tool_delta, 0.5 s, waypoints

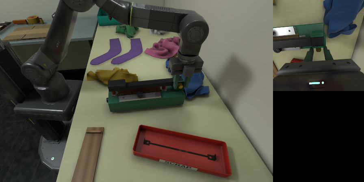R 166 413 440, 0 100 -2, 99 0 10, 34. Base. Camera 529, -3 71 71, 100 4 0

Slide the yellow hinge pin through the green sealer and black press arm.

R518476418500501500537
